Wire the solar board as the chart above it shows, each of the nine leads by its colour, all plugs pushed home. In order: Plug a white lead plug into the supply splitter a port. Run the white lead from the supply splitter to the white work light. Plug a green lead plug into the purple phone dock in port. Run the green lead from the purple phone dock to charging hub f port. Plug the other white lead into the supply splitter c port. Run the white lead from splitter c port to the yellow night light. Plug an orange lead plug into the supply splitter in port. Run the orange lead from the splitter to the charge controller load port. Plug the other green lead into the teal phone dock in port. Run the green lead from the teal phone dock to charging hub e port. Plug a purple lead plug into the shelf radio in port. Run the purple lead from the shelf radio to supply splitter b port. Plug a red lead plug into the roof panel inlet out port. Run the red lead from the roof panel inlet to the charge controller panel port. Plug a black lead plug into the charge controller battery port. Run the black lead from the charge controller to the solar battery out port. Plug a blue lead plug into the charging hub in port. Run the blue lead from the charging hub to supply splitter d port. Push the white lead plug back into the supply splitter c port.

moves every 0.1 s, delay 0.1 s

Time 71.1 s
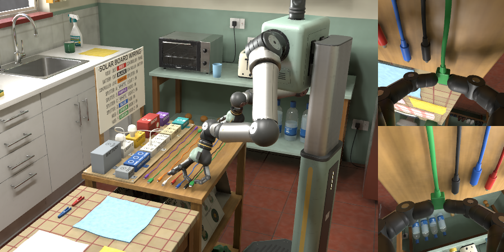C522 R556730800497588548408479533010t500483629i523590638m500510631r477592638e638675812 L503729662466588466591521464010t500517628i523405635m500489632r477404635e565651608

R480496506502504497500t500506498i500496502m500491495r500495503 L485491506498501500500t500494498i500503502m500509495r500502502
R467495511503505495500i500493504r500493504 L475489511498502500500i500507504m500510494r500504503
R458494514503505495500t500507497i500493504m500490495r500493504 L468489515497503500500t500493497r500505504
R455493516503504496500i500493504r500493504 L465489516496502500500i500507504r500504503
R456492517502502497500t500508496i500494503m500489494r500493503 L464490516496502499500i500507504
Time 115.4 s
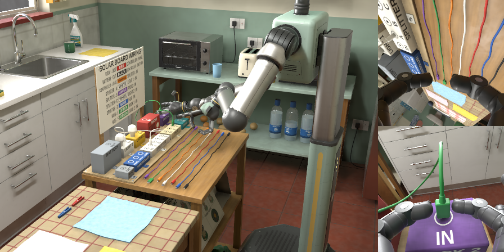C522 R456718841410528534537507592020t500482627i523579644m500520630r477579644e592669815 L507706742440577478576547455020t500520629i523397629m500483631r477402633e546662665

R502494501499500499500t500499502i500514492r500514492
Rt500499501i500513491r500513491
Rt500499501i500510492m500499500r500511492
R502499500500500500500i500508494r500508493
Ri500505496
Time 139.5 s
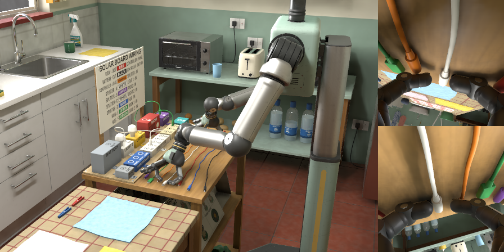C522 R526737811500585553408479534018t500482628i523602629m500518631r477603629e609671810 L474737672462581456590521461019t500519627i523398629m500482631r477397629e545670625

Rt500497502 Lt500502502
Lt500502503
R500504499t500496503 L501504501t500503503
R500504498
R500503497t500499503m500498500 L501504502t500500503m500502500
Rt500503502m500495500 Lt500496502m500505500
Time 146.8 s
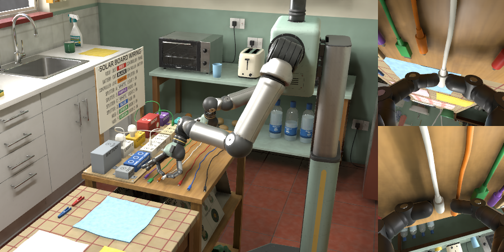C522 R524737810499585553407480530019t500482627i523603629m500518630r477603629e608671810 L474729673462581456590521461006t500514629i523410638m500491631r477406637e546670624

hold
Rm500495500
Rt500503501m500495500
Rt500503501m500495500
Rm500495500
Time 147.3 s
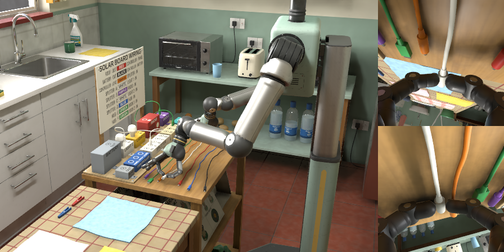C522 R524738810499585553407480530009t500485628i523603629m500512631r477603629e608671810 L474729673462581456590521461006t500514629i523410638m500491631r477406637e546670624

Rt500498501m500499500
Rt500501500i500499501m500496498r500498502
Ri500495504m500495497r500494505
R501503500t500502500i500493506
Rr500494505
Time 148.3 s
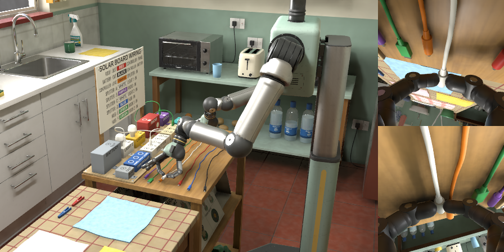C522 R524738810499585553407480530006t500486628i523592638m500510630r477591638e608671810 L474729673462581456590521461006t500514629i523410638m500491631r477406637e546670624

R501495500i500495503m500495498r500495503
R501493500m500496498r500497502
R501491500i500499501r500501500
R501489500i500502499r500503498
R501487500r500503498
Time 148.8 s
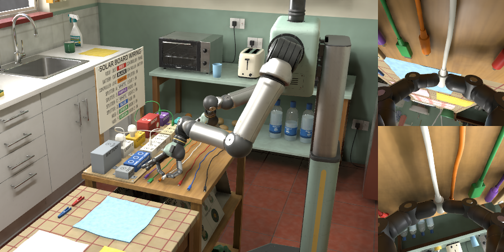C522 R524735810498585553407479530006t500486629i523587641m500509631r477587641e608671811 L474729673462581456590521461006t500514629i523410638m500491631r477406637e546670623

R501486500
R501490500
Ri500502499r500501499
hold
hold
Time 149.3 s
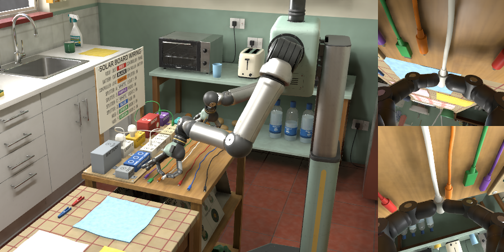C522 R524730811498585553407479530006t500486629i523590639m500509631r477590639e608670812 L474729673462581456590521461006t500514629i523410638m500491631r477406637e546670623

R500492499499502505500t500504498i500501499m500494497 L501494501504497502500t500496498i500500501m500505498
R499485499498504510500t500506497i500499501m500491495r500496502 L500489503508493503500t500494496i500502502m500508496r500501500
R497481498497505513500i500497502r500494504 L500486504511491504500i500504503r500502502
R495480496496505514500i500495503m500490495r500493504 L501485506512490505500t500493496i500507504m500509495r500503502
R492481494495505515500i500498501r500494503 L500484507513489506500i500507504r500502501
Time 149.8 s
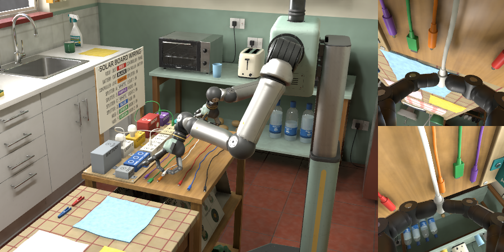C522 R522724810488586550413467537006t500486629i523590639m500509631r477586641e612668814 L474725675462585463592530474006t500514628i523412640m500490631r477409639e548671623

R490483493495505516500i500497502r500494503 L499485507514489506500i500507504m500511494
R489485491495504515500i500496502m500490494r500495502 L499486508513489505500i500506503m500510495r500504502
R487486489495504515500 L499486509513489505500r500505503
R485488488494504516500 L500487510513489505500i500503501r500505503
R485489488493504516500i500497501r500499501 L499488510513489506500r500505503
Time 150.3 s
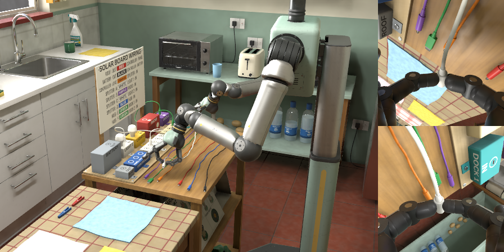C522 R515715805467584543429448548006t500486629i523583643m500509631r477578644e616667816 L473717679460589477591542503006t500514628i523421645m500490632r477414641e554674624

R484490486493503515500 L499488511513490506500
R483491485492503515500i500497501 L500488511513490505500t500493496m500511494
R482492485491503514500i500496502 L499489511513489505500t500494496m500510494
R482492485491503514500t500507496i500497501m500489493 L499490511513489506500
R481493485491502514500t500506497m500490494 L499491511513489506500
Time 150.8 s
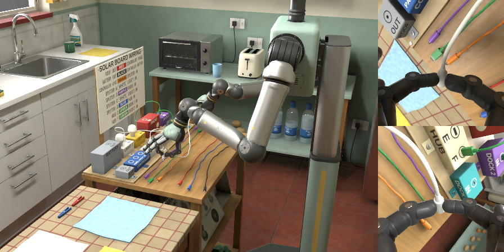C522 R505711797447578533448440561006t500486629i523579645m500509631r477578645e618671810 L472711686454588490583547532006t500514628i523422645m500490632r477418644e558676626

R481495485490502514500 L499491511513489505500
R481496484489502513500m500489493 L499491512513490505500
R480496484489501513500t500508496m500487492 L499492512513490506500
R480497485488501512500t500507496m500489493r500499500 L500493512513489506500
R480498484487501511500 L500493512513489506500
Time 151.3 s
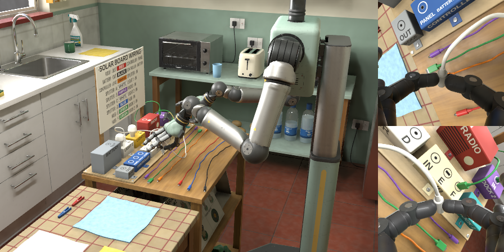C522 R494708789432570521464442573005t500486629i523577645m500509631r477578645e623680790 L471707692447585501570544556006t500514628i523422645m500490632r477418644e561677627

R479498484487500511500t500508496m500487492 L499493511513489505500
R480499484487500510500t500507496m500489493e492504480 L499494511513489505500
R480500484486499509500t500508496m500487492e490503484 L499494511513489506500
R480501485485499509500t500507496m500489493e487503485 L499494510513490506500
R479502485484499508500 L500495510513490506500
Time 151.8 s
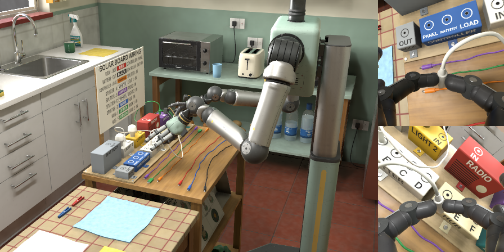C522 R481708779419558503474459588005t500486629i523577645m500509631r477577645e620683776 L470703699436576510550531581006t500514628i523422645m500490632r477418644e561677626

R479502486485499507500t500506496m500490494 L501495510513489505500
R480503487485498507500 L499496508513489505500
R480504486484498507500r500501500 L499496508513489506500
R481506487484498505500t500507496 L501496507513489506500
R481507489485497505500t500506496 L501497506513490505500
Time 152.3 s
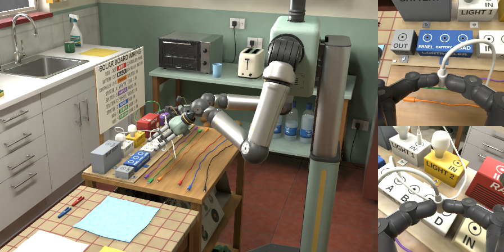C522 R469710770412545485476484596005t500486629i523577645m500509631r477577645e611684770 L469701704427566514529513595006t500514628i523422645m500490632r477418644e561678628

R484507492487497504500 L501498505510492504500
R490505495491498502500t500507496 L500498503507494503500
R496502497495499501500t500506496 L500498501504496502500
Rt500507496
L502499500
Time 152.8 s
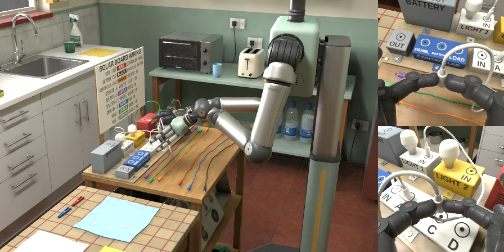C522 R462713767411538475473500596005t500486629i523577645m500509631r477578645e602683770 L469700706421560514518500598006t500514628i523422645m500490632r477418644e565680631

R501499500
hold
hold
L501499501
hold
R501499501 L501499501
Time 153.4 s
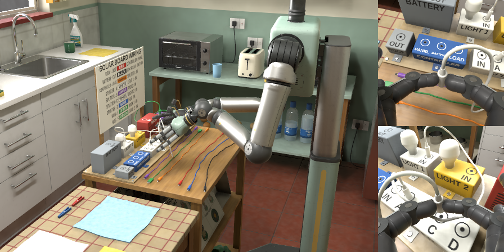C522 R462713767411538475473500596005t500486629i523577645m500509631r477578645e602683770 L469700706421560514518500598006t500514628i523422645m500490632r477418644e565680632

hold
R501499500
hold
R500502498501499498500t500508496m500488493
R498509497501498494500
R496512497500498494500
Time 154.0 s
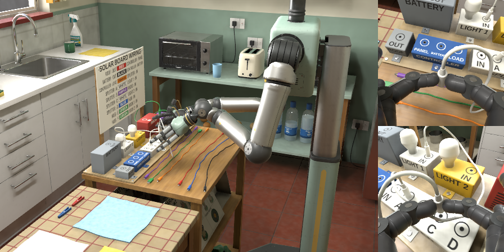C522 R462713767411539474472500596005t500486629i523577645m500509631r477578645e602683770 L469700706421560514518500598006t500514628i523422645m500490632r477418644e564680632

R497512498500499497500
R499508499
hold
hold
hold
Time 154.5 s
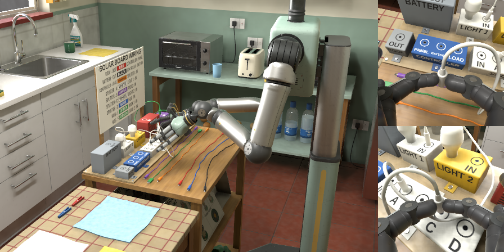C522 R461719766414544473470501596005t500486630i523577645m500509631r477578645e599682771 L469700706421560514518500598006t500514628i523422645m500490632r477418644e564680632

hold
R500502499499500502500
R499504499498500503500
R499504499
R499502500499500501500
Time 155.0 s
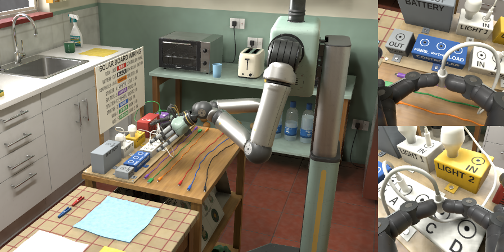C522 R460720766413541472470502596005t500486630i523577645m500509631r477578645e598682771 L469700706421560514518500598006t500514628i523422645m500490632r477418644e564680632

R501503500
R501502500
R501501500
hold
Rt500509495m500486492
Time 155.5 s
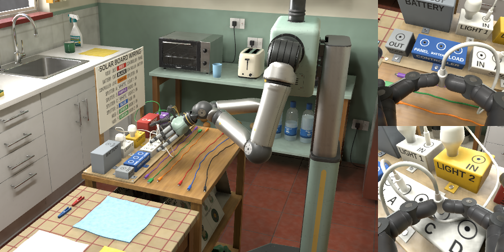C522 R460721766413540472470502595005t500486630i523577645m500509631r477578645e598682771 L469700706421560514518500598006t500514628i523422645m500490632r477418644e564680632

Rt500510494m500484490
R501501500500500501500t500512492m500481487
R502501499500500503500t500514491m500479485
R502501499499501504500t500515490m500477483
R502502499499501503500t500516489m500476482
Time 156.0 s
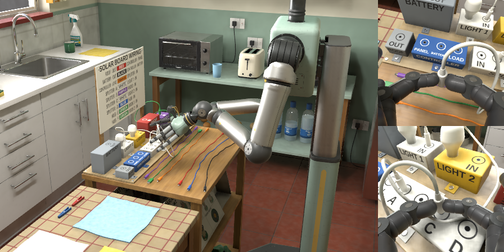C522 R460721766412538472470502596005t500486630i523577645m500509631r477578645e598682771 L469700706421560514518500598006t500514628i523422645m500490632r477418644e564680632

R502503499
R502505499
R501505500
R501505500
hold
